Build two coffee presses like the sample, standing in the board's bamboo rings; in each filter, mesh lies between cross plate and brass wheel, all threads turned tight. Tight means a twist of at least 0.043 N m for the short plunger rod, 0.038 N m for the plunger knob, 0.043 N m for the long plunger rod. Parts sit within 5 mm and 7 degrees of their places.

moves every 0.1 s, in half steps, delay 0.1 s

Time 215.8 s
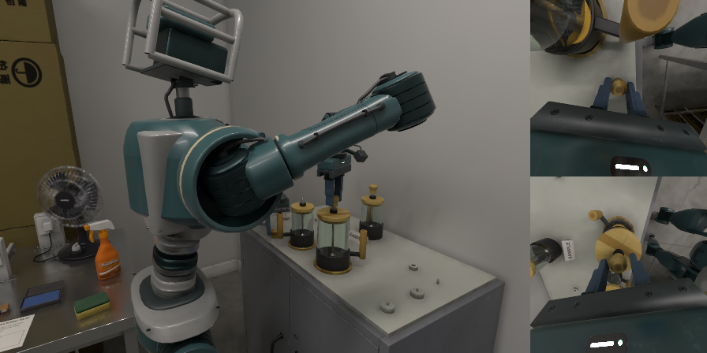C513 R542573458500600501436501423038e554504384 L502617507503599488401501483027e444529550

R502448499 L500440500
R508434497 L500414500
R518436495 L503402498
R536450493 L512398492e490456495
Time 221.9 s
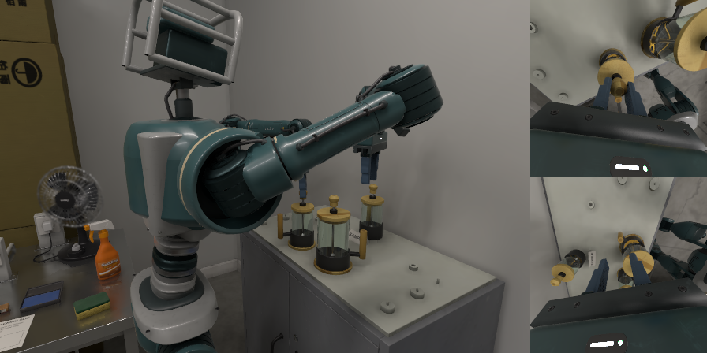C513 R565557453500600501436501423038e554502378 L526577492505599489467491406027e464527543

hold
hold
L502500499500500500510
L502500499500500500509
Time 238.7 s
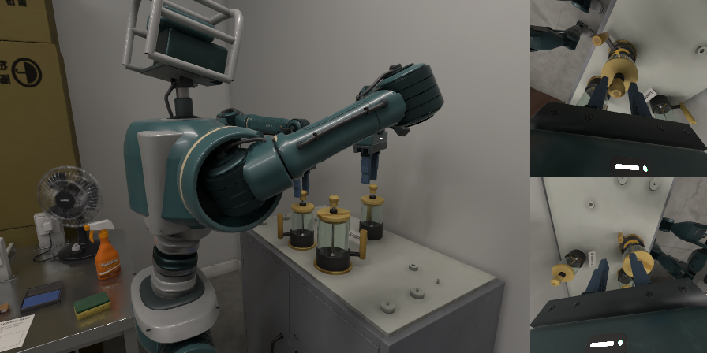C513 R565557453500600501436501423038e554501378 L524577493505599489549507587037e462520543

L499500498497390514500e499482496
L501498497496390512500
L502498496496390512500
L501500497496390512500
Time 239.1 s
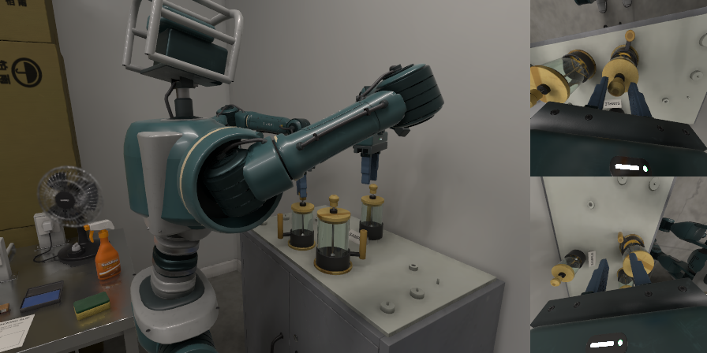C513 R565557453500600501436501423038e554502378 L524577492504599489469512594037e462517542

L502500499496390512500
L501500497496390512500e501482494
L502500499496390512500
L503498498496390512500
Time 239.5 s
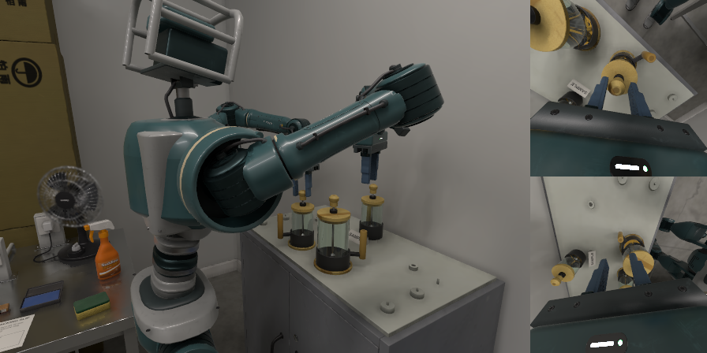C513 R565557453500600501436501423038e554501378 L525577492505599489409509541037e462513542

L503498501494390513500
L503500501496398512500e500480493
L503500501498436508500
L500500500499476503500
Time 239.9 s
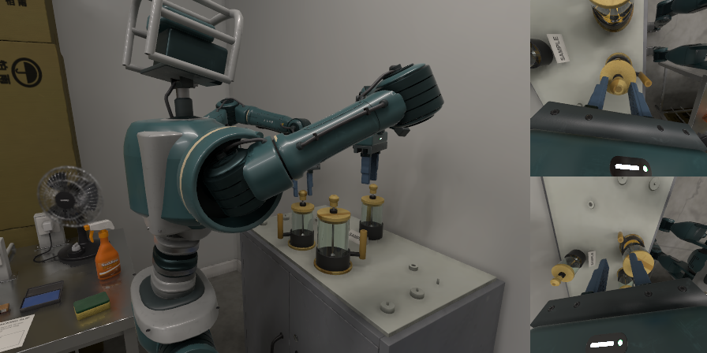C513 R565557453500600501436501423038e554502378 L525577492504599488403501474037e462510540

L500500500
L500500500500500500464
L500500500500502500500
L500500500
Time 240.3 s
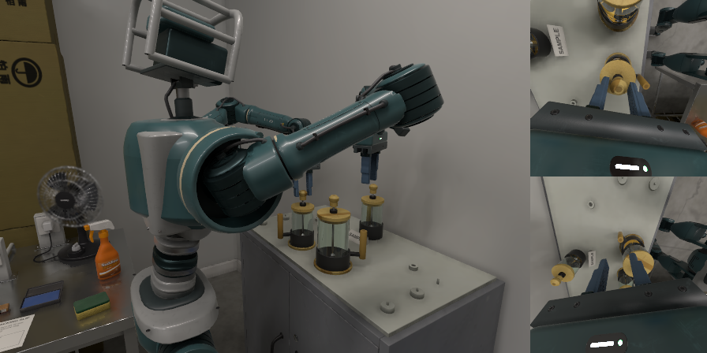C513 R565557453500600501436501423038e554502378 L525577492505599488404501473028e462510540

hold
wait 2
L500502500
L500504500500508500500
L499504498501546494500
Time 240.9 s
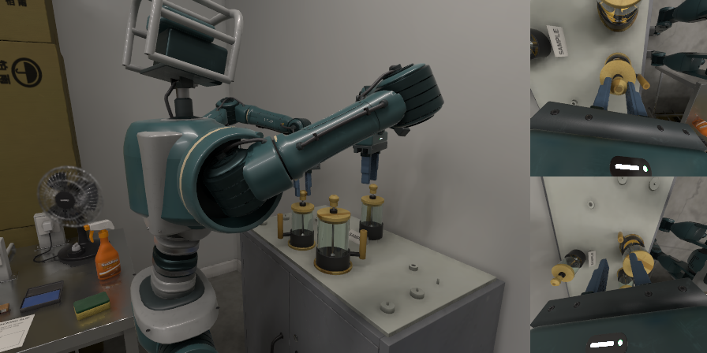C513 R565557453500600501436501423038e554501378 L525577492504599488403501475027e462510540

L497504499502586489500
L498506501503606486500
L499506503505610485500e499514506
L499506503505610485500
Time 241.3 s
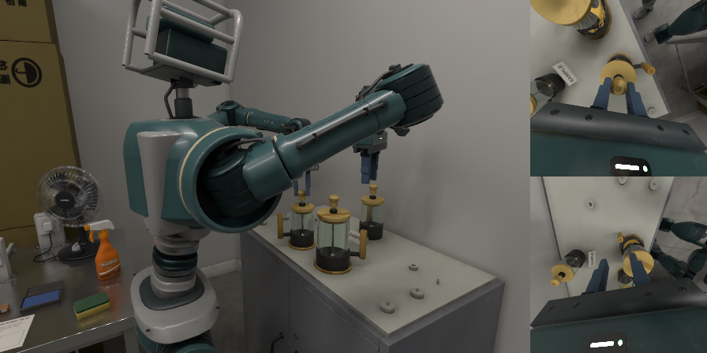C513 R564557453500600501436501423038e554501378 L524577492503599489411508544027e463513541

L500506500502610484500
L500506500502612484500
L501506502502612484500
L501506502500612486500e494514506
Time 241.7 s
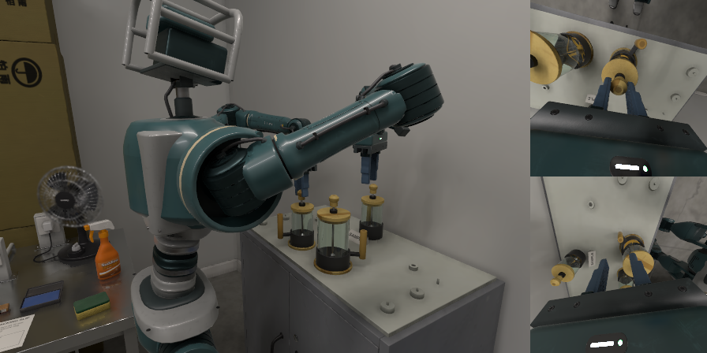C513 R565557453500600501436501423038e554501378 L524577493503599490472510596027e463517542

L500506500500610486500
L500506500501610487500
L499506503502612489500
L501506504502612489500
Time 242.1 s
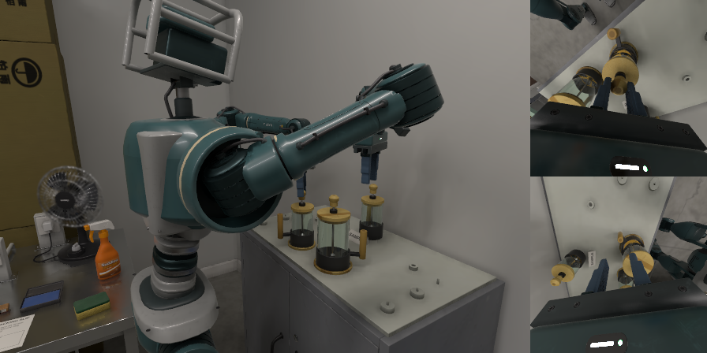C513 R565557453500600501436501423038e554501378 L525577493504599489552507585027e462520543

L501506504503610486500e497508502
L502506503505610485500
L502506503506610487500
L504504502506612487500
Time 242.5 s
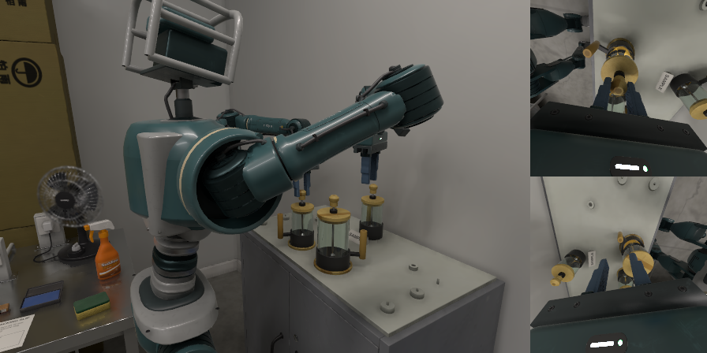C513 R564557453500600501436501423038e554502378 L525577493504599489598498521027e462522543

L506504501503612486500
L506504501503610486500e501510502
L506502501503610483500
L506502498502612482500
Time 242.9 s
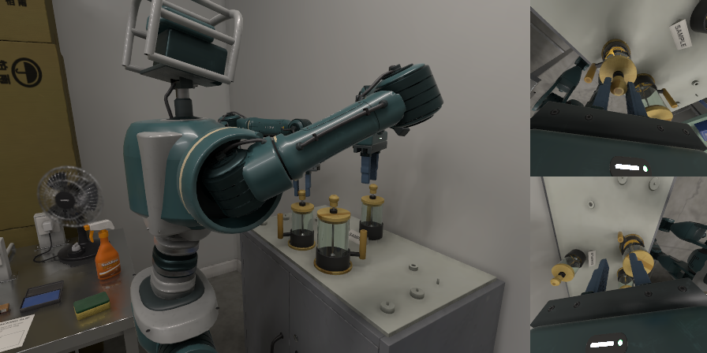C513 R564557453500600501436501423038e554501378 L525577493503599490575491434027e463524543

L505502497501612483500
L506502494502610484500e500506500
L506502494502610484500e498504501
L503502493500612486500e499512503
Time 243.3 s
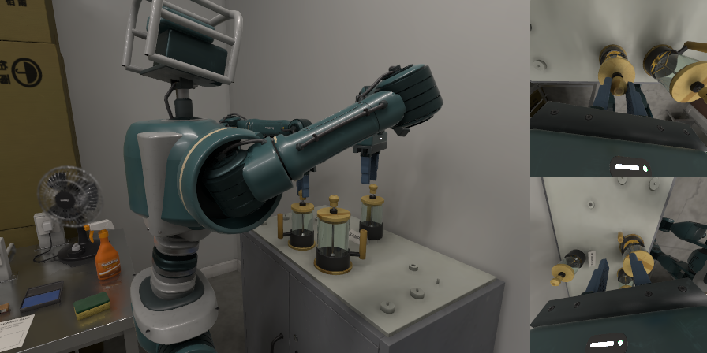C513 R565557453500600501436501423038e554502378 L526577493504599490503490401027e464526543

L501500494498604487500
L501500497499566491500
hold
hold
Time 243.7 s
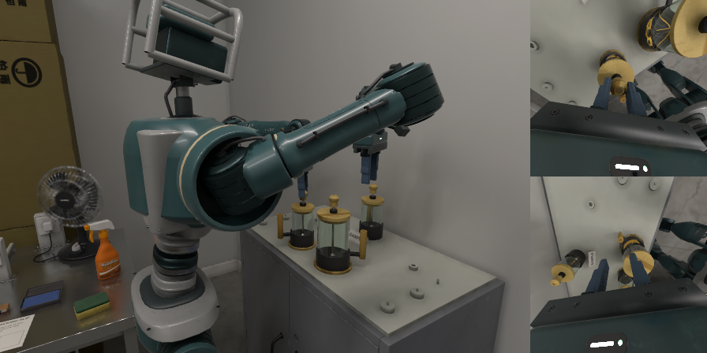C513 R565557453500600501436501423038e554501378 L526577492505599489463492407027e464528544

hold
hold
L500500500500500500510
hold
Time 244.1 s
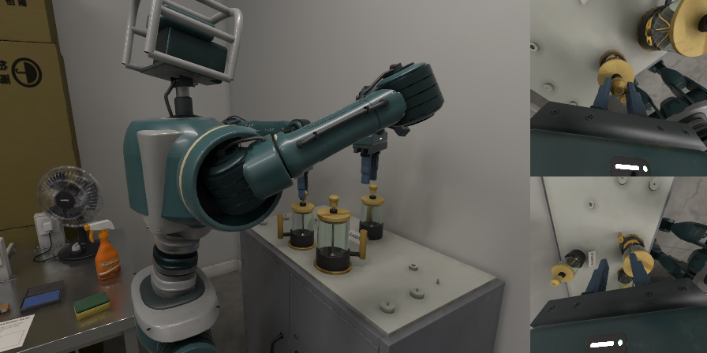C513 R565557453500600501436501423038e554501378 L526577492505599489463492407030e464528544

hold
hold
L500500500498492501500
L500500500496454505500
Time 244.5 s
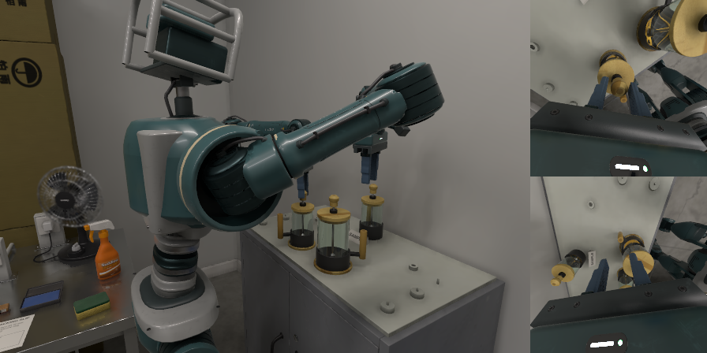C513 R565557453500600501436501423038e554501378 L526577492505599489465491407037e464528544

L501500502497414509500e497488499
L501500504496396512500
L499500503496392512500
L499500503496390512500
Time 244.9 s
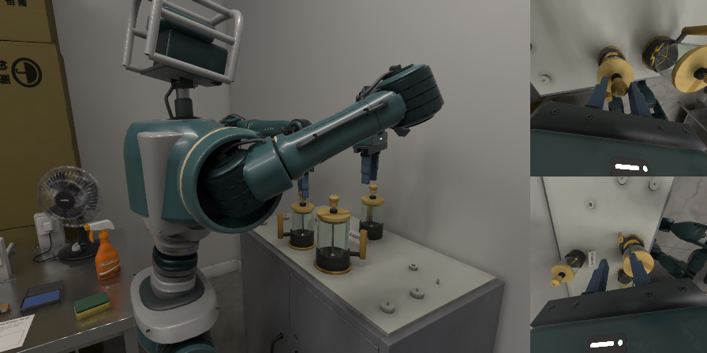C513 R565557453500600501436501423038e554502378 L526577493505599489535488407037e463526544

L498502504497390514500
L498500504497390514500e497484499
L498500501496390512500
L497500499496390512500
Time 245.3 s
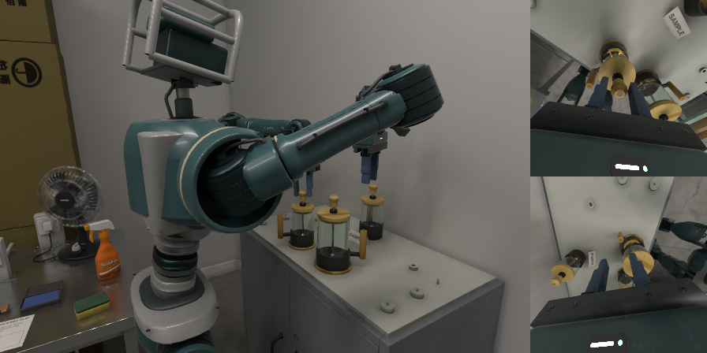C513 R565557453500600501436501423038e554501378 L525577493505599489593492463037e463524544

L496500501496390512500
L497498499496390512500
L497500499496390512500e497488499
L497500499496390512500
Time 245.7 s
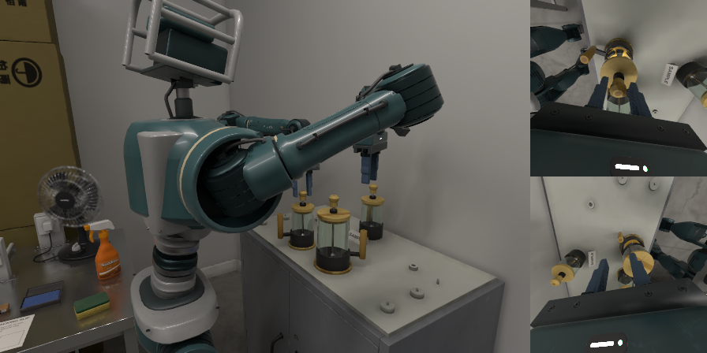C513 R565557453500600501436501423038e554501378 L525577493505599489590500543037e462522544

L497498499496390512500
L499500498496390512500e498482497
L499500498496390512500
L498498497497390514500
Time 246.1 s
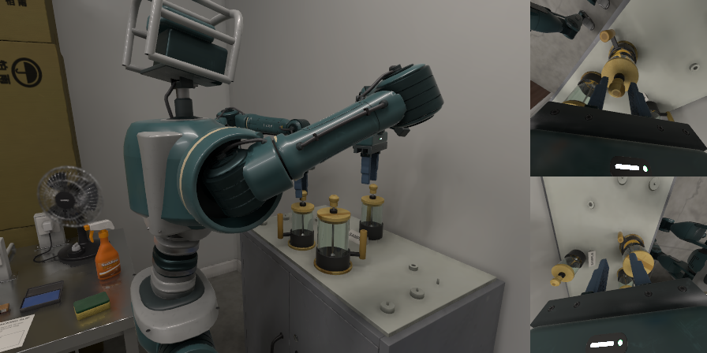C513 R565557453500600501436501423038e554502378 L524577493505599489530509595037e462519543

L499498496496390512500
L501500497496390512500
L501500497496390512500e501486497
L502500499496390512500
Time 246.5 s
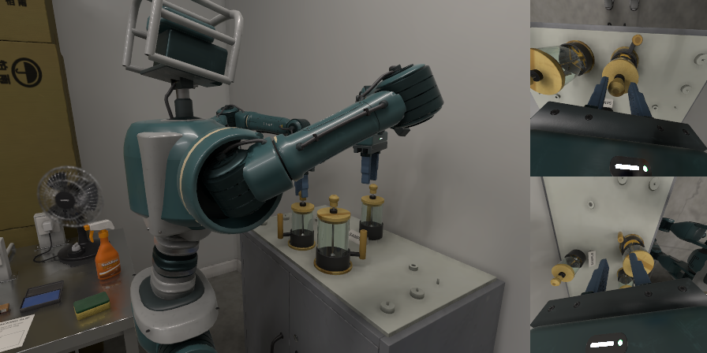C513 R565557453500600501436501423038e554501378 L524577492504599489450512586037e462516542

L503498498496392512500
L502500499496390512500e502480492
L502500499496390512500
L503498501496390512500
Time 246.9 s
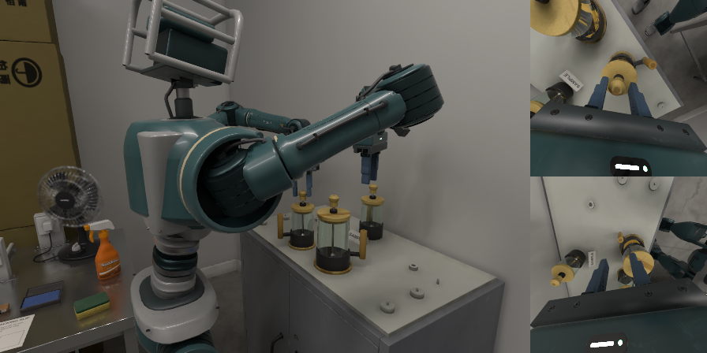C513 R565557453500600501436501423038e554502378 L525577492505599489403507522037e462512541

L503498501496398512500
L503500501497436507500
L502500499499476503500
L500500500
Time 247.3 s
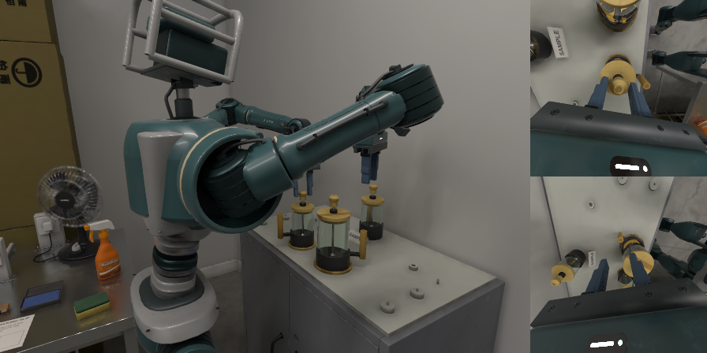C513 R565557453500600501436501423038e554502378 L525577492505599489404502473037e462511540

L500500500500500500464
hold
hold
hold
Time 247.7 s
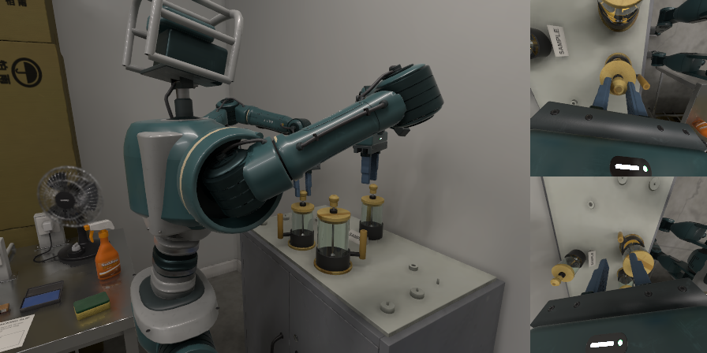C513 R565557453500600501436501423038e554502378 L525577492505599489404502472027e462511540

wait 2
L500502500
L500504500500508500500
L498506501502544496500
L497506499503584491500e501512504
L498508501504604488500
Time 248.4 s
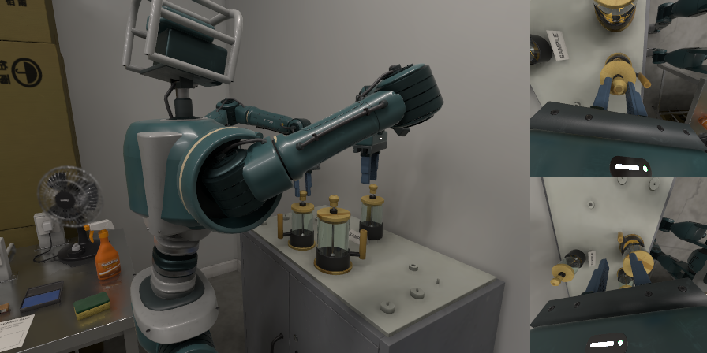C513 R565557453500600501436501423038e554502378 L525577492504599489400503494027e463512541

L498508501503608486500
L499508503503608486500
L501510502502608484500e496512505
L501510502502608484500e496512505
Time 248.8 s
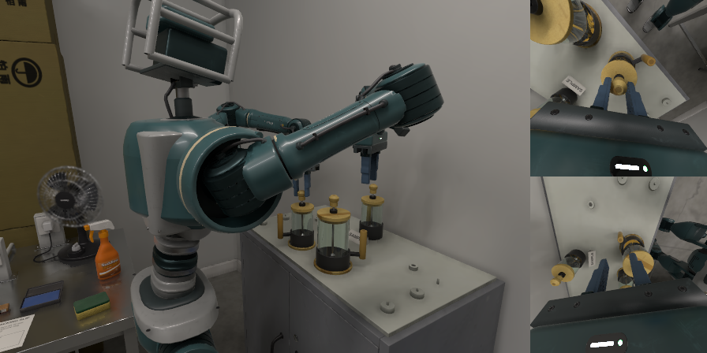C513 R564557453500600501436501423038e554502378 L524577492503599489426509567027e463515542

L498510501503608486500
L498510501501608487500
L499512503501610487500
L499512503501608487500
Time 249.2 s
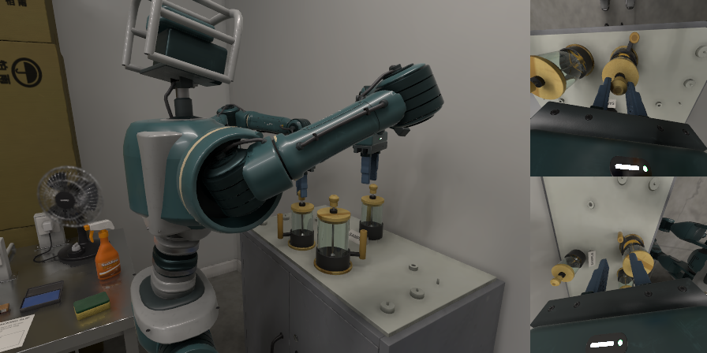C513 R565557453500600501436501423038e554502378 L524577493504599490497510599027e462518543

L499512503502608489500e498514504
L499514503502608489500e499512503
L501514504504608488500
L501514504505608490500
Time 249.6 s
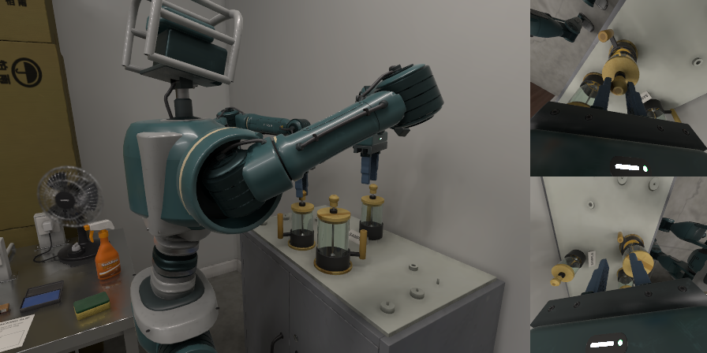C513 R565557453500600501436501423038e554501378 L525577493505599489570505572027e462521543

L501514504505608490500
L502512503504608488500
L502512503506608487500e499512503
L504512502506608487500e501510502
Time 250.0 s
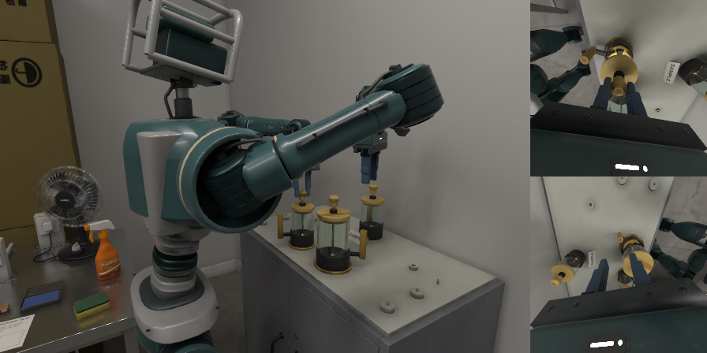C513 R564557453500600501436501423038e554501378 L525577493504599489600496500027e463524544

L504510502503608486500e501512502
L506510501503608486500e499514503
L504510499502608484500e498510501
L503510498502608484500
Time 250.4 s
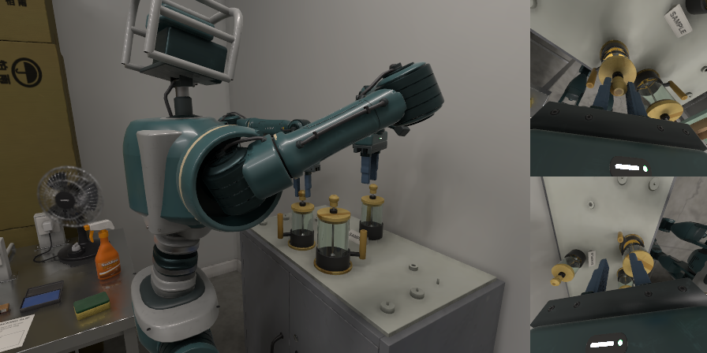C513 R564557453500600501436501423038e554502378 L526578493504599489569490429027e464525543

L503508498503600486500
L503508498501564490500
L502508499499526496500
hold
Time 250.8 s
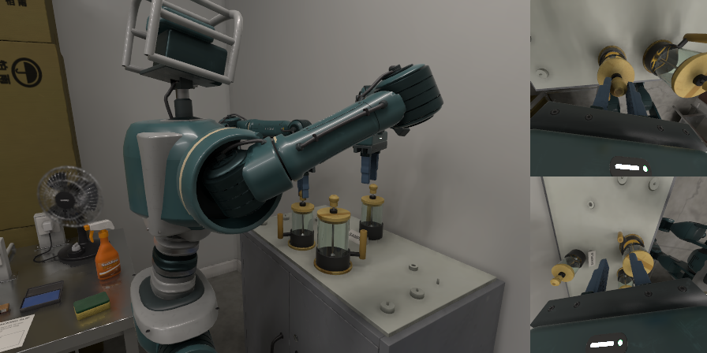C513 R564557453500600501436501423038e554502378 L526578493505599490519489402027e464526543

hold
L502504499
L502500499497500499510
hold
hold
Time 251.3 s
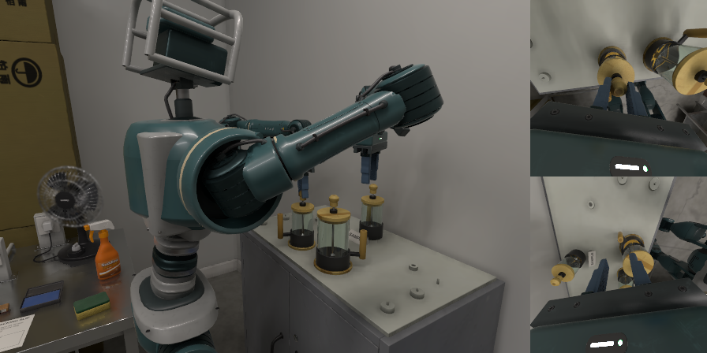C513 R565557453500600501436501423038e554502378 L526578492505599489518489402034e464526543

hold
hold
hold
L501472502
L499446503
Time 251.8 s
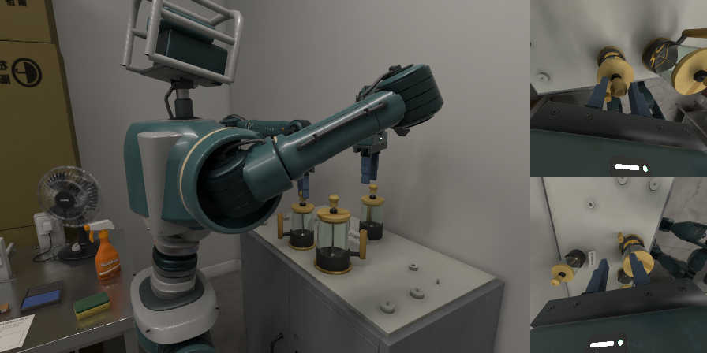C513 R565557453500600501436501423038e554502378 L526576493505599489518488402037e463526543

L498444508
L495456518500498500500
L491466542500494500500
L486474566500490500533e456488517
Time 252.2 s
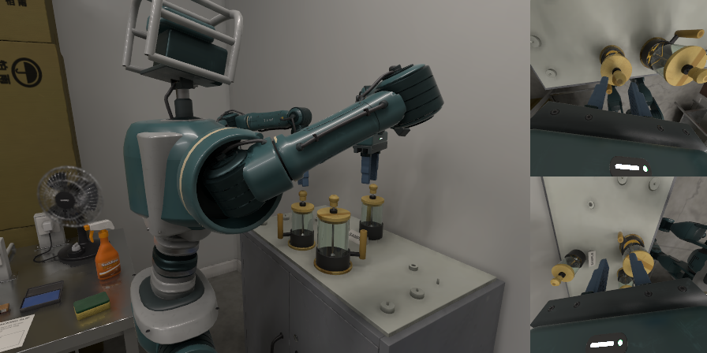C513 R565557453500600501436501423038e554502378 L525566496506599489519488403037e460522544

L483476583500488500500
L480476587501488502500
L483480573501490502500
L489484553500492500500
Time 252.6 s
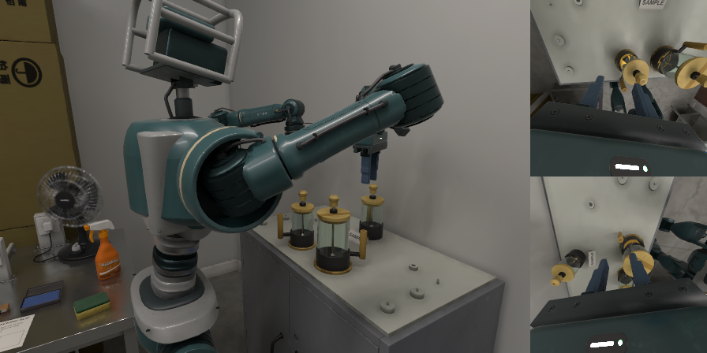C513 R565557453500600501436501423038e554502378 L521561513506599489527488405060e450521548

L495490529
hold
hold
hold
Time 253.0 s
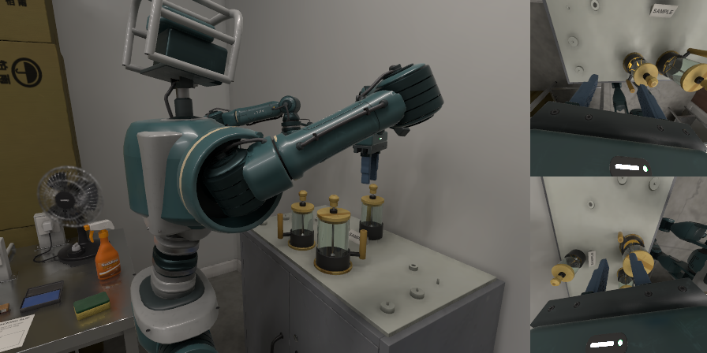C513 R565557453500600501436501423038e554502378 L520559518506599489530488405070e448521549

hold
L502500496500476500482
L503500491501452502500
L504498488501432502500
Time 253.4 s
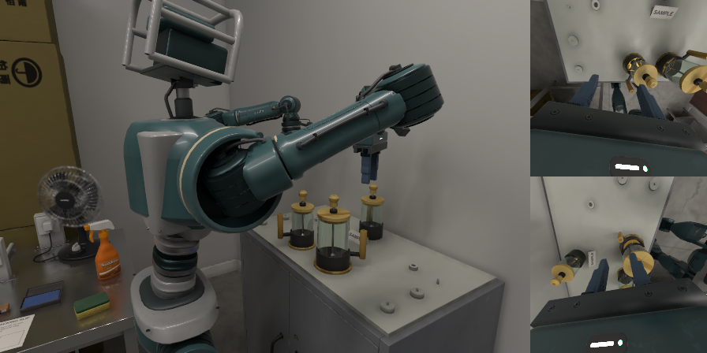C513 R565557453500600501436501423038e554502378 L521559518508599490541488410059e448521548

L503498486503418501500e504482495
L505498485501410502500e504480495
L505496485501406502500e510482493
L505496485501406502500e513480491
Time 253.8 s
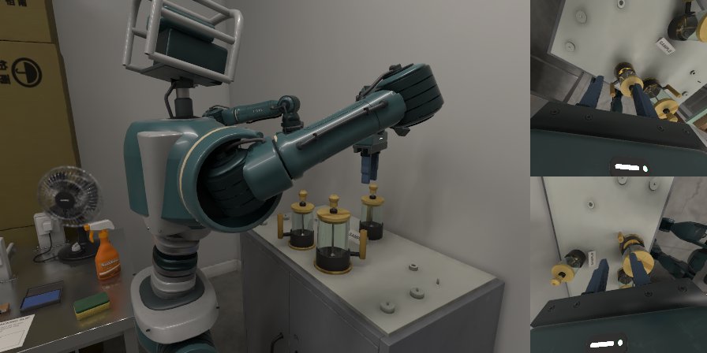C513 R565557453500600501436501423038e554501378 L522558515511599496586489450052e450517547

L503496483499406503500
L502496484499406503500
L502498484499406503500
L502498484498406501500
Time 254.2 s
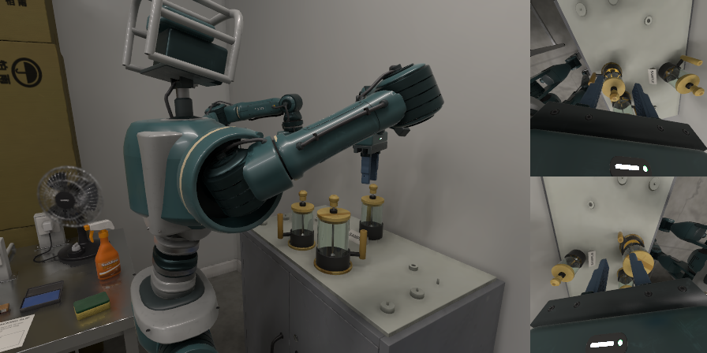C513 R565557453500600501436501423038e554501378 L522558511509600503598491517052e453513545

L502496482498406501500e517478486
L502496482498408501500
L501496483498408501500
L502498484497406502500
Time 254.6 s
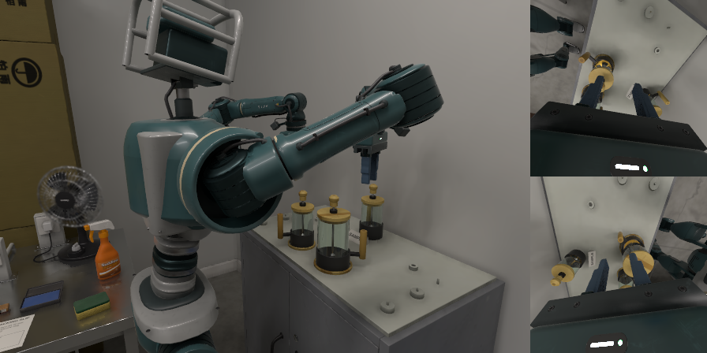C513 R565557453500600501436501423038e554502378 L523557507505600506565492576052e457510542

L502498484496406501500
L501498487497408499500e510480489
L501498487497406499500
L501498487497406499500
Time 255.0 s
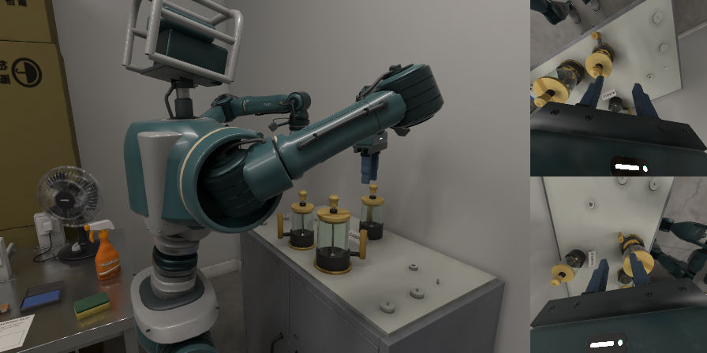C513 R565557453500600501436501423038e554501378 L523556504500600505501495600052e459506540

L501500487497408499500
L502500489499406498500
L502500489499406498500e501482490
L502500489499406498500e498480489
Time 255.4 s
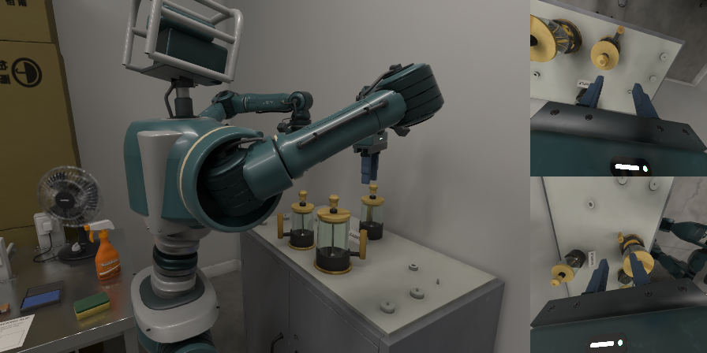C513 R565557453500600501436501423038e554501378 L523556501499600502430498571052e460503539

L502500489499406498500e499482491
L502502489499408498500e498484494
L501502490499408498500e497482492
L503502491501408497500
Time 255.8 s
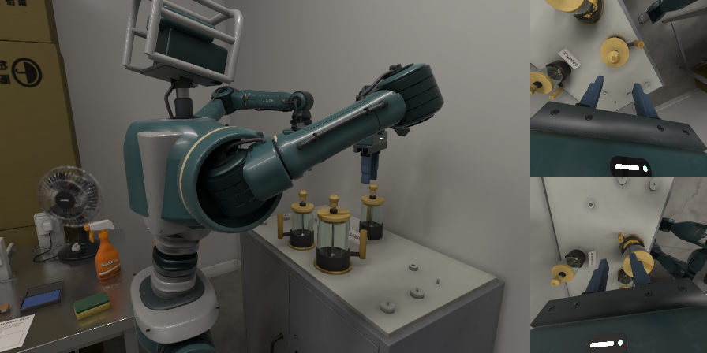C513 R565557453500600501436501423038e554501378 L524557499500600500402500519052e459499537

L503508486501414497500
L505524475501446497500
L505542468500478500500
L505554475
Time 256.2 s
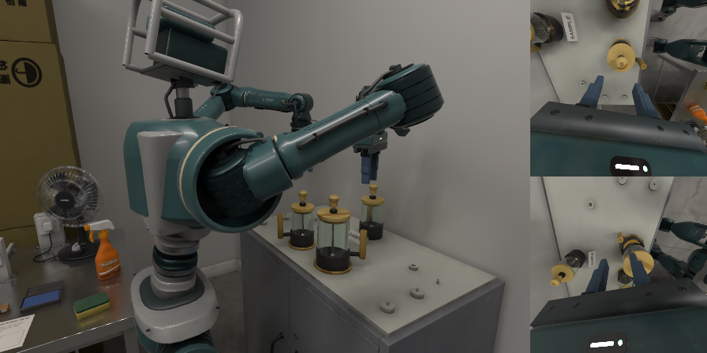C513 R565557453500600501436501423038e554501378 L525560495502600500405502469052e462498534

L503556486
L501536497
L500512500
hold
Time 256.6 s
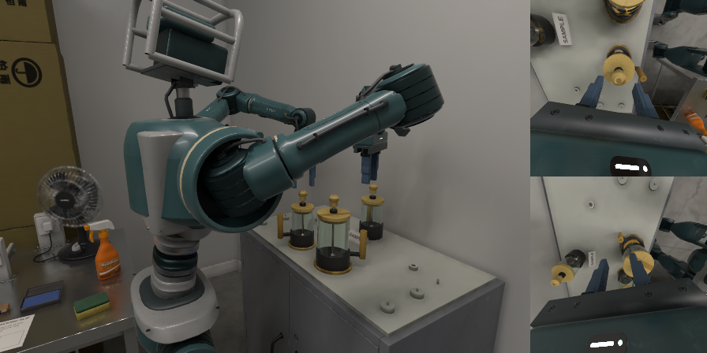C513 R565557453500600501436501423038e554501378 L525569492501600500405501468052e465501535

hold
hold
hold
L500520500500502500488
L501538497
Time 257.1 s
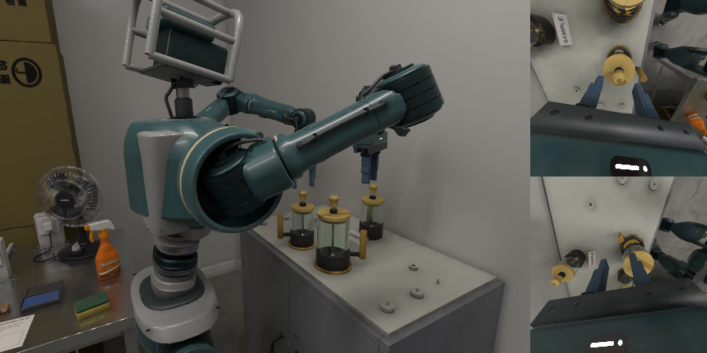C513 R565557453500600501436501423038e554501378 L525571492501600500405501468052e465501535

L501540497
L500528500
L498514501
L500504500
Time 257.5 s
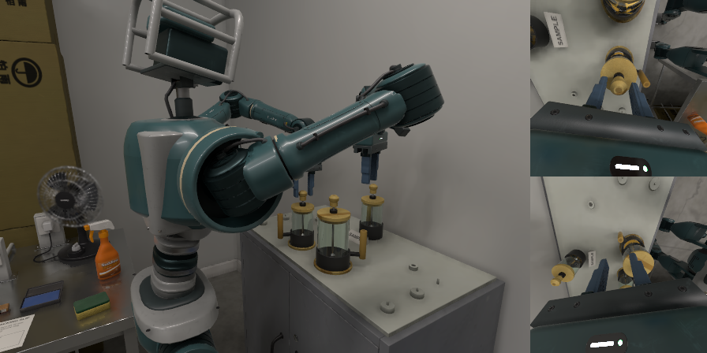C513 R565557453500600501436501423038e554501378 L525577492501600500405501469040e467504535

hold
L500500500500500500460
hold
hold
hold
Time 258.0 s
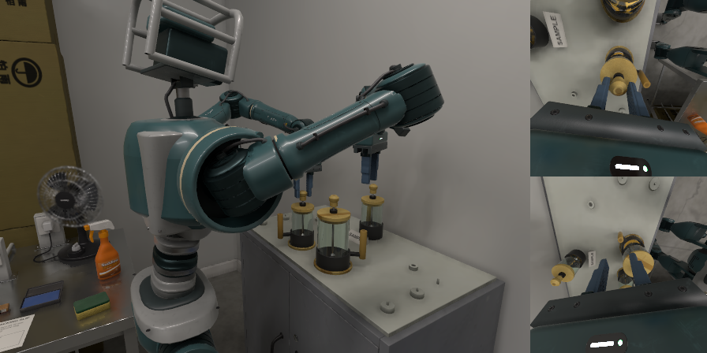C513 R565557453500600501436501423038e554501378 L525577492501600500405501469027e467504535

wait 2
L500504500
L500508500
L500512500
L501514502500508500500
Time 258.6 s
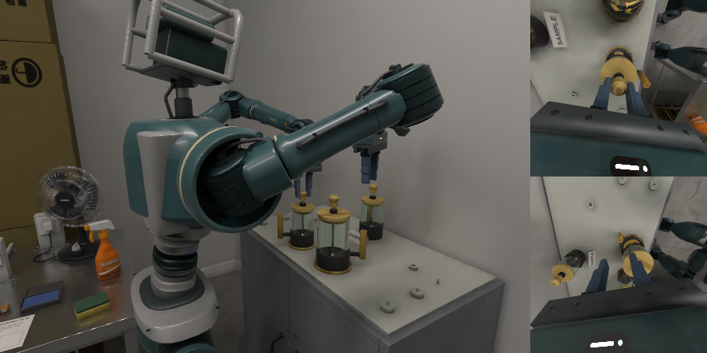C513 R564557453500600501436501423038e554501378 L525577492501600500405501469027e467504535

L501516502500544500500
L500516500500584500500e502516506
L500516500500602500500e502518506
L500516500500606500500e503520508
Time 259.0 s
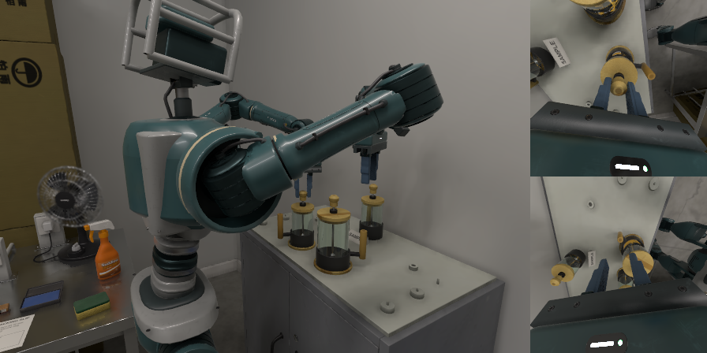C513 R564557453500600501436501423038e554502378 L525577492501600500402501519027e467506536

L500516500500608500500e503522508
L500516500500602500500e503522508
L500516500498566501500
hold
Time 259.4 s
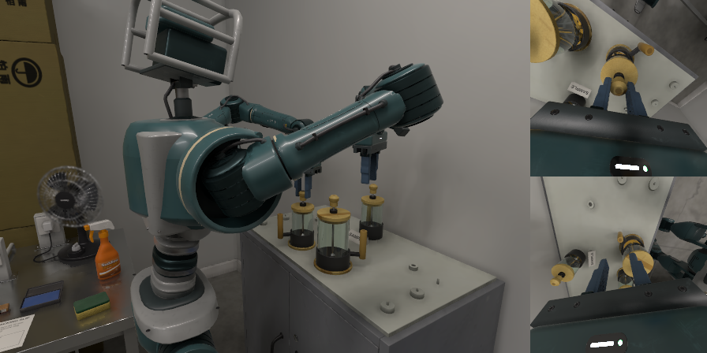C513 R564557453500600501436501423038e554501378 L525577492501600500434500575027e467509537

hold
hold
hold
L500516500500506500500
L500516500500524500500
